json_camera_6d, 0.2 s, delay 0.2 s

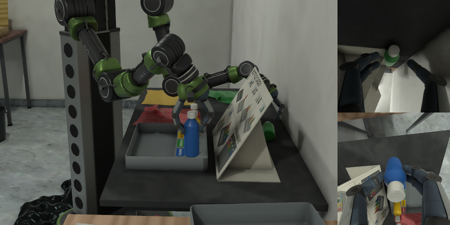R 69 44 1328, 0 95 32, -100 -2 5, 37, tips 0 -27 145, 12 26 146, -12 29 146. L 401 17 1841, -5 87 -49, 100 2 -6, 60, tips 0 39 146, 12 -38 147, -12 -38 146. Base. Camera 654, 0 -95 -32
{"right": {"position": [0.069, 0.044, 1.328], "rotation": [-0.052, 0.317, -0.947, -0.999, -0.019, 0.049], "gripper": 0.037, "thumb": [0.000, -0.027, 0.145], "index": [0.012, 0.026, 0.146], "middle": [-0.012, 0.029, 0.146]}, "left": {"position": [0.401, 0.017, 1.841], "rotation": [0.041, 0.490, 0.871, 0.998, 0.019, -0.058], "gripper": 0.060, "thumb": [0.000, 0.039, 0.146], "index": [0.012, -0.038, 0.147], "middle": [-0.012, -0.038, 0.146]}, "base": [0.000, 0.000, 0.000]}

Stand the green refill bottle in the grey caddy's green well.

{"right": {"position": [0.068, 0.043, 1.327], "rotation": [-0.052, 0.317, -0.947, -0.999, -0.019, 0.049], "gripper": 0.022, "thumb": [0.000, -0.012, 0.141], "index": [0.012, 0.014, 0.143], "middle": [-0.012, 0.016, 0.143]}, "left": {"position": [0.395, 0.039, 1.811], "rotation": [0.101, 0.491, 0.865, 0.990, 0.039, -0.138], "gripper": 0.060, "thumb": [0.000, 0.039, 0.146], "index": [0.012, -0.038, 0.147], "middle": [-0.012, -0.038, 0.146]}, "base": [0.000, 0.000, 0.000]}
